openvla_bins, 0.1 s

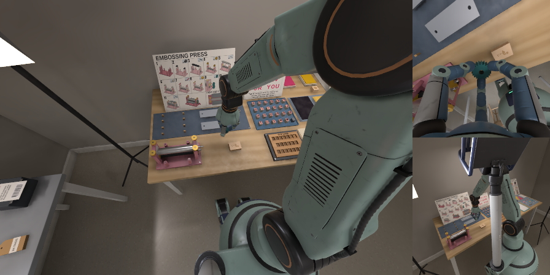R 87 -39 661, 1 48 88, 64 67 -37, 28, tips 0 -21 146, 19 11 146, -19 11 146. Base. Camera 694, 0 -48 -88

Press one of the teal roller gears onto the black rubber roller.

128 128 128 128 128 128 23 128 128 128 128 128 128 128 128 128 120 139 128
